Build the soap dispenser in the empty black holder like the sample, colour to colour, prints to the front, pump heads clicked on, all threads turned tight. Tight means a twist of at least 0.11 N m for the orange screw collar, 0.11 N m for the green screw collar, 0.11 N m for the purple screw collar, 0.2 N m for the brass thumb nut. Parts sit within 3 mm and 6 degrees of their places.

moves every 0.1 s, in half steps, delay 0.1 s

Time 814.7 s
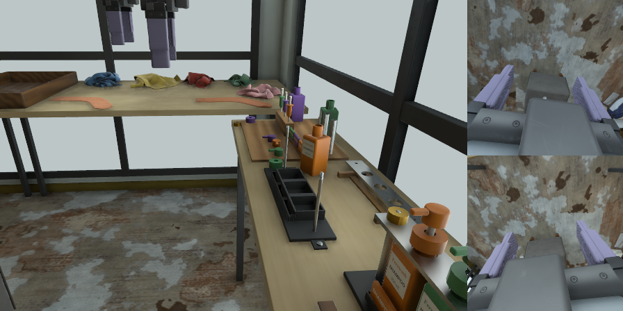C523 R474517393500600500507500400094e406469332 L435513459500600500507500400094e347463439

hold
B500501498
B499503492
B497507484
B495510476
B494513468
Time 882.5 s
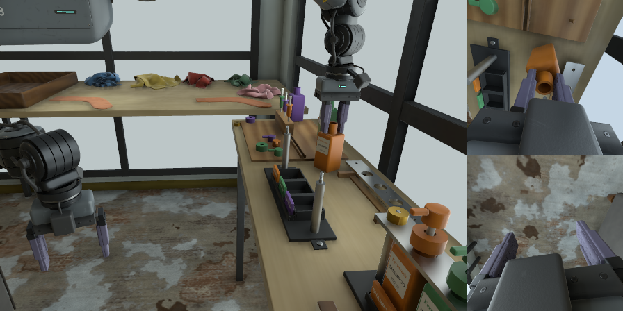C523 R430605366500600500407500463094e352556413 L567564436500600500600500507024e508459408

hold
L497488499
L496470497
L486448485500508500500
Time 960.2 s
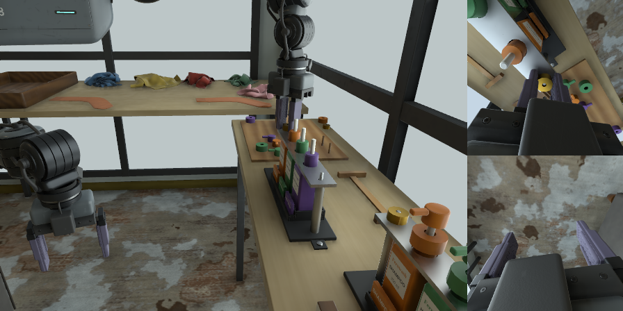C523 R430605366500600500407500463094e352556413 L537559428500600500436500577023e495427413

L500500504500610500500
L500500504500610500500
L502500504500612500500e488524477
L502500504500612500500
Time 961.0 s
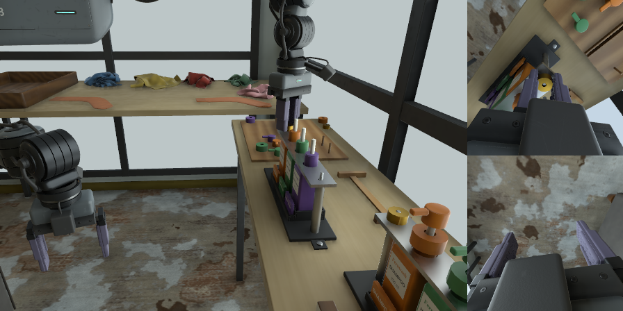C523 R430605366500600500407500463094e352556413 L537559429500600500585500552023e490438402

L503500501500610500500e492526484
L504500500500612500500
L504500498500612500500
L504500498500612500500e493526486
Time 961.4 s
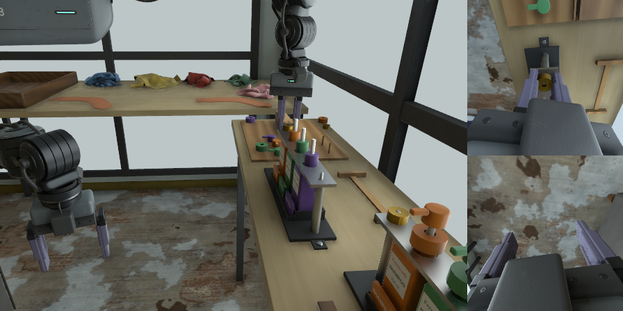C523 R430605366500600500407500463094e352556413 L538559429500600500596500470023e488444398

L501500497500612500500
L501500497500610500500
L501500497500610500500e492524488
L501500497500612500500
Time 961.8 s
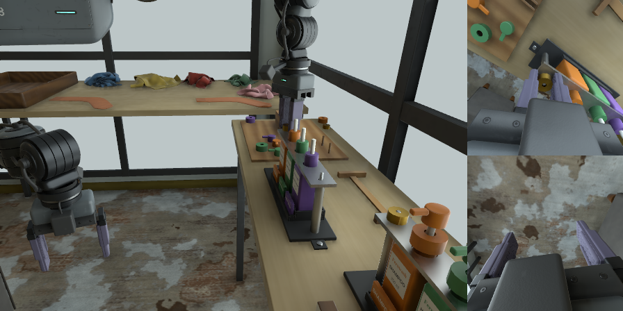C523 R430605366500600500407500463094e352556413 L538559429500600500540500408023e486451395

L498500496500608500500
L499500498500582500500
L499500498500554500500e496508496
L497500499500542500500
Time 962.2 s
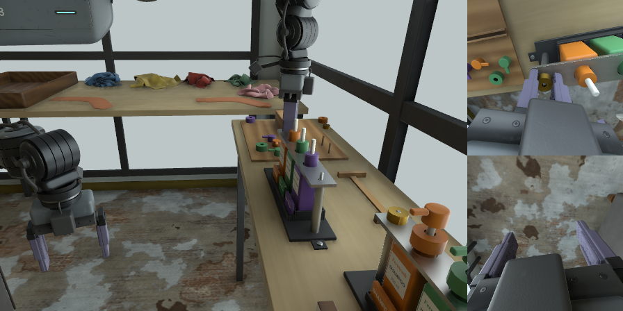C523 R430605366500600500407500463094e352556413 L538560428500600500466500406023e484456392

L497500499500540500500
L500500500500540500500e493538490
L498500501500530500500e485562483
L498500501500514500500
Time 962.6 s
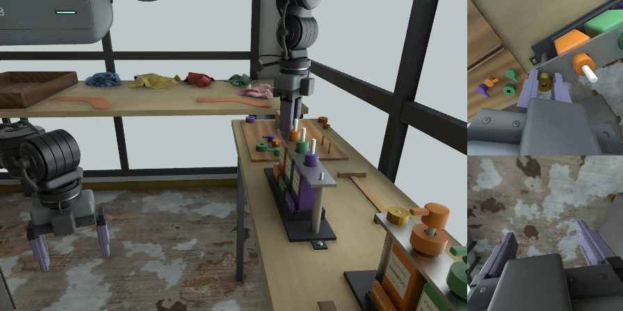C523 R430605366500600500407500463094e352556413 L538560428500600500438500422023e482460391

hold
hold
L500500500501498502511
hold
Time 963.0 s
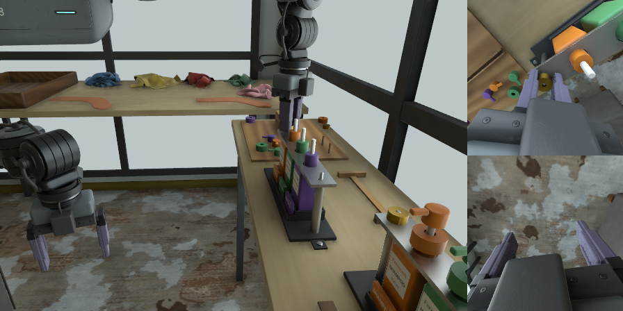C523 R430605366500600500407500463094e352556413 L538560428500600500433500426023e481465390

L500500500500500500500
hold
hold
hold
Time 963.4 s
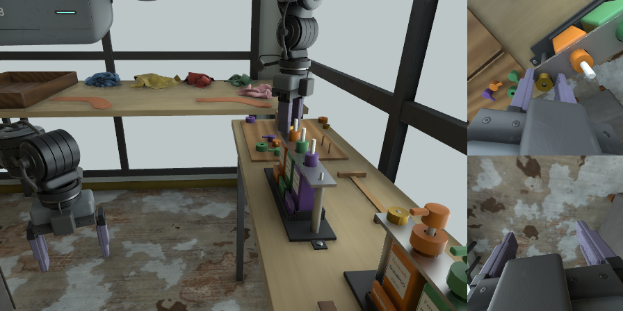C523 R430605366500600500407500463094e352556413 L538560428500600500433500426034e481465390

hold
L501500502500470500500e508474507
L499500503500424500500e510456511
L501498502500396500500
L502498504500390500500
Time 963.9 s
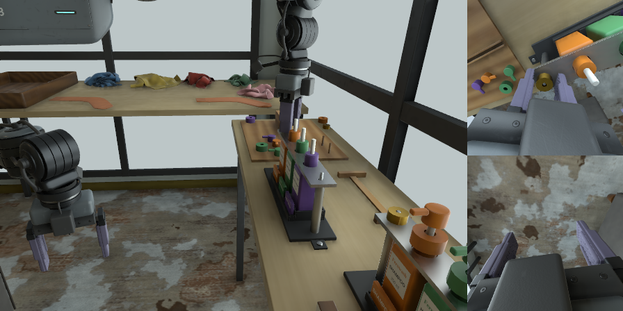C523 R430605366500600500407500463094e352556413 L538560428500600500456500410034e483460391

L500500504500388500500e510470511
L497500504500388500500
L498500501500388500500
L498500501500390500500
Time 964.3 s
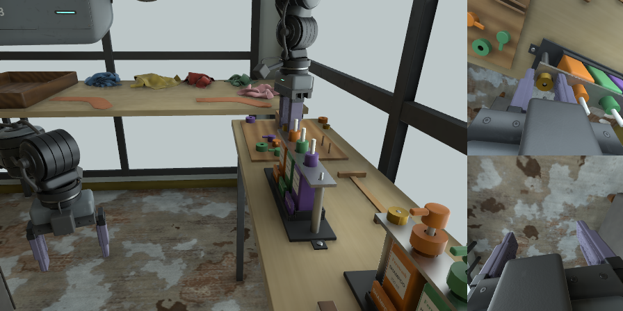C523 R430605366500600500407500463094e352556413 L538559429500600500539500408034e485454393

L498498501500388500500
L496500502500388500500
L498500501500388500500
L497500499500388500500
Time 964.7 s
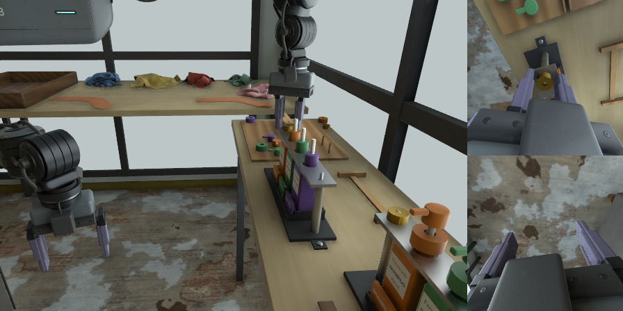C523 R430605366500600500407500463094e352556413 L537559429500600500595500469034e486449395

L497500499500390500500
L497500499500390500500
L499500498500388500500e509470518
L499500498500388500500
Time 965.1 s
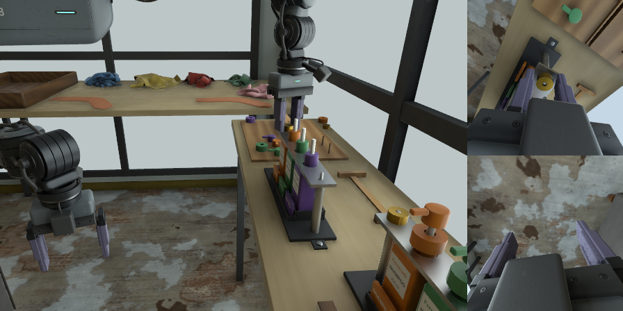C523 R430605366500600500407500463094e352556413 L537560429500600500586500552034e487444398

L502498499500388500500
L501500497500388500500e511472521
L499500498500388500500
L500500500500388500500
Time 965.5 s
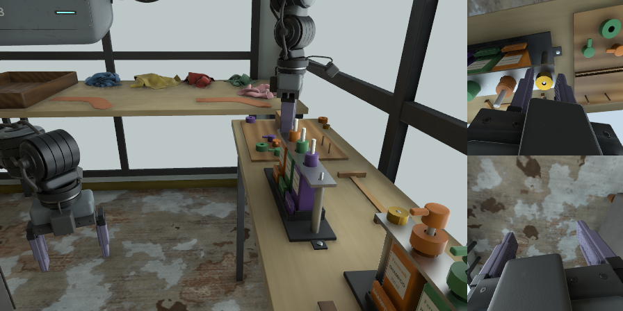C523 R430605366500600500407500463094e352556413 L537560428500600500517500599034e490438402

L502500499500390500500e514474524
L502500499500388500500
L500500500500388500500
L500500500501390502500
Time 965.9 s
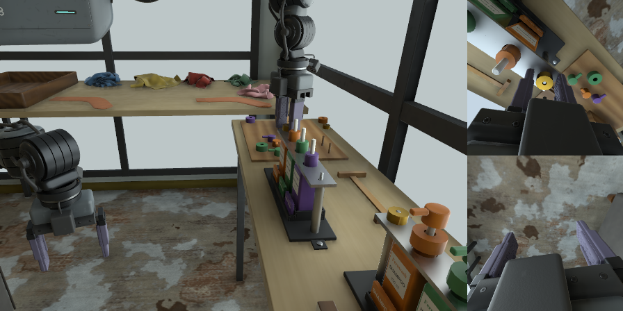C523 R430605366500600500407500463094e352556413 L537560428500600500436500577034e493432408

L500500500501390502500e517476534
L502500499500388500500
L501498502500388500500
L501500502500388500500
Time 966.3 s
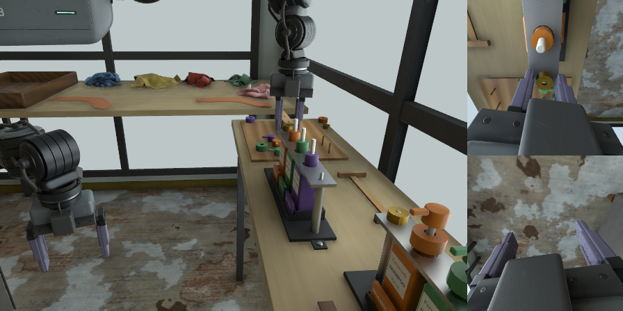C523 R430605366500600500407500463094e352556413 L537560428500600500400500502034e496427414

L500500500500406500500
L500500500500436500500
L500500500500454500500
L500500500500458500500e514486529
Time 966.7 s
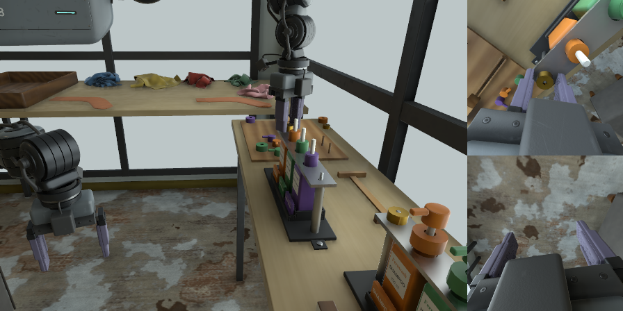C523 R430605366500600500407500463094e352556413 L537559428500600500422500438034e499424420

L501500502500458500500e536474576
L501500502500466500500e551472611
L500500500500484500500e533486575
hold
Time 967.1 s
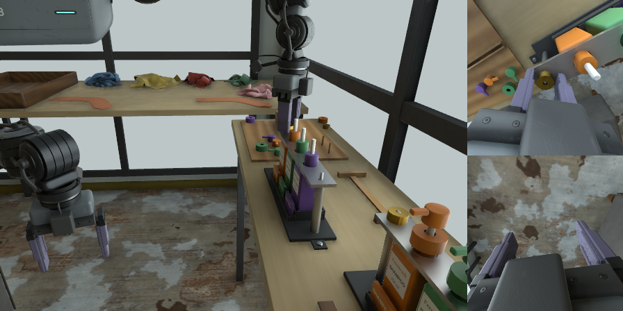C523 R430605366500600500407500463094e352556413 L537560429500600500444500417034e506420435

L499500498
hold
L501500502500500500481
hold
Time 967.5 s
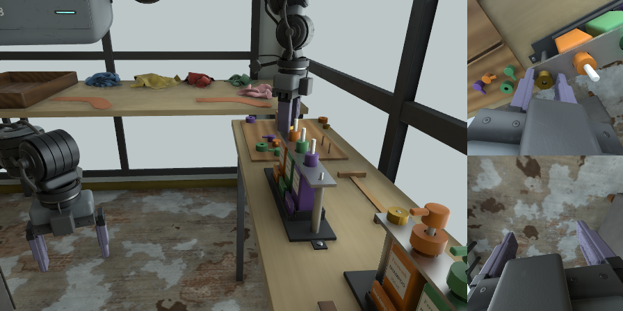C523 R430605366500600500407500463094e352556413 L537559428500600500445500416034e508419438

hold
hold
hold
hold
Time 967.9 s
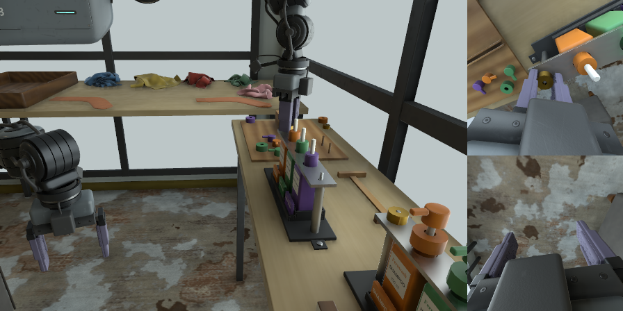C523 R430605366500600500407500463094e352556413 L537560428500600499445499416024e508419438

L500500500502518499500
L500500500502560499500
L500500500500596500500
L500500500500610500500
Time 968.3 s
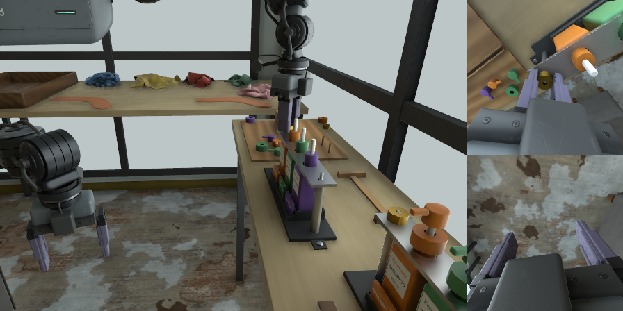C523 R430605366500600500407500463094e352556413 L537560428500600500429500430024e506420435

L500500500500612500490e472516440
L500500500500612500500
L500500500500610500500
L500500500500610500500
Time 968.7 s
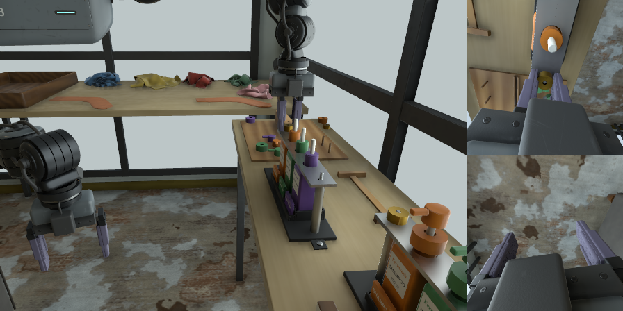C523 R430605366500600500407500463094e352556413 L537560428500600500400500507023e501423424

L500500500500612500500
L500500500500612500500e484516468
L500500500500610500500
L500500500500610500500
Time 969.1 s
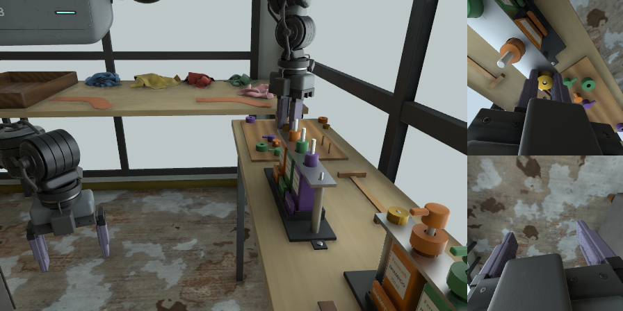C523 R430605366500600500407500463094e352556413 L537560428500600500440500580023e497427416

L500500500500612500500e485520470
L500500500500612500500
L500500500500610500500
L500500500500612500500e486522476
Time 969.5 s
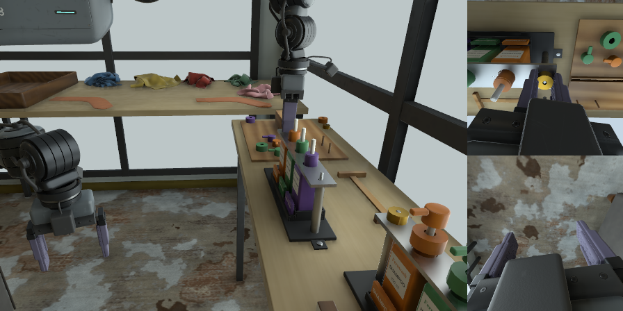C523 R430605366500600500407500463094e352556413 L537560428500600500521500598023e494432409

L500500500500612500500
L500500500500612500500
L500500500500610500500
L500500500500610500500e490522480
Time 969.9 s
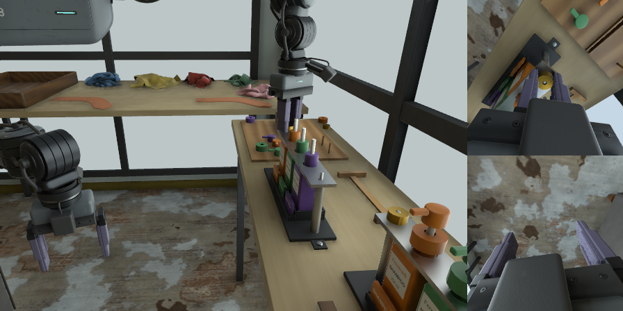C523 R430605366500600500407500463094e352556413 L537560428500600500588500548023e490437403

L500500500500612500500
L500500500500612500500
L500500500500612500500e490526485
L500500500500612500500
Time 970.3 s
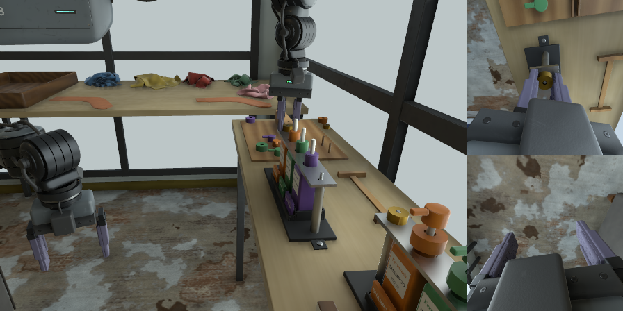C523 R430605366500600500407500463094e352556413 L537560428500600500594500466023e487443398

L501500502500610500500
L501500502500612500500e494526487
L500500500500612500500
L500500500500610500500
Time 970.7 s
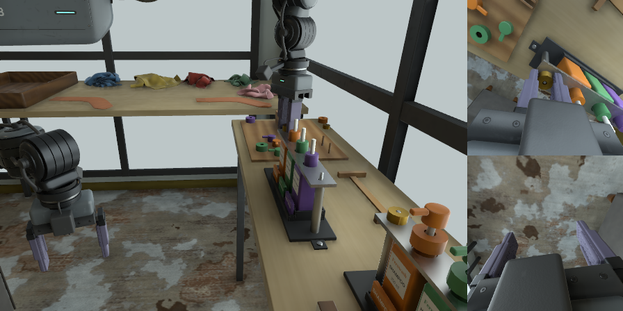C523 R430605366500600500407500463094e352556413 L537560428500600500536500407023e485449395

L500500500500600500500e496520493
L500500500500574500500
L500500500500552500500
L500500500500546500500
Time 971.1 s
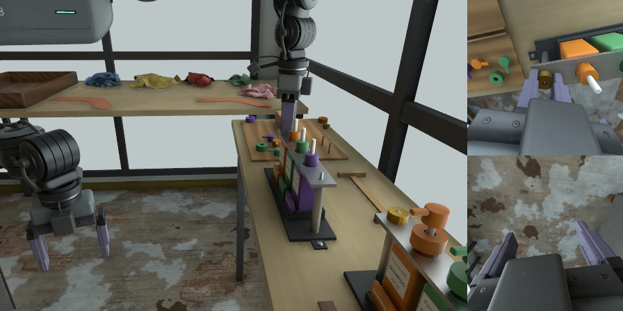C523 R430605366500600500407500463094e352556413 L537560428500600500465500406023e484454393

L501500502500544500500e497520495
L501500502500538500500e487558484
L500500500500520500500e488558486
hold
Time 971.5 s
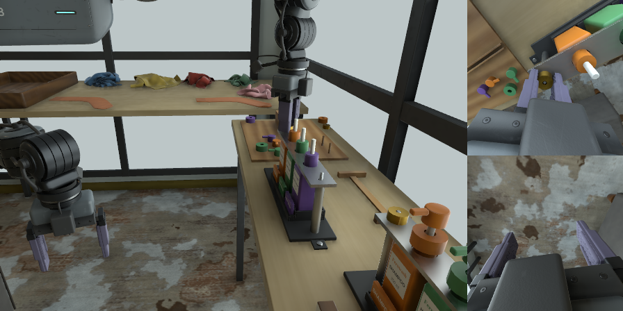C523 R430605366500600500407500463094e352557413 L537560428500600500436500423023e482461391

hold
hold
L500500500500500500511
hold
hold
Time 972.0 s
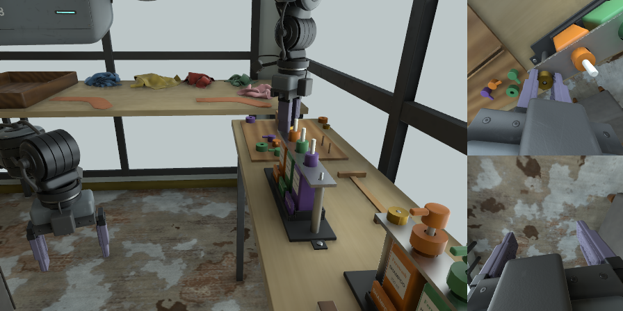C523 R430605366500600500407500463094e352556413 L537560428500600500435500424023e481464390

hold
hold
hold
L501500502500486500500
L501500502500442500500
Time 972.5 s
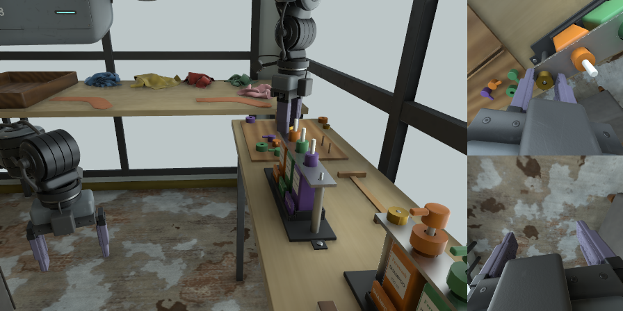C523 R430605366500600500407500463094e352556413 L537560428500600500435500424034e481464390

L500500500500404500500
L499498498500392500500e506474508
L500500500500390500500
L500500500500388500500e506474508
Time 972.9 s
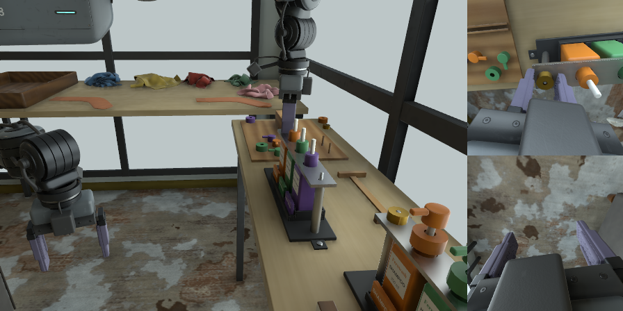C523 R430605366500600500407500463094e352556413 L537560428500600500490500400034e482460391

L500500500500388500500
L500498500500388500500e508470512
L500500500500388500500
L500500500500388500500
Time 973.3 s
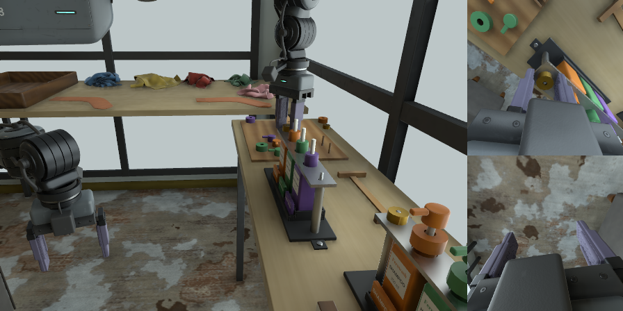C523 R430605366500600500407500463094e352556413 L537560429500600500569500428034e484454393

L500500500500388500500e509470513
L500500500500388500500
L500500500500390500500
L500500500500390500500
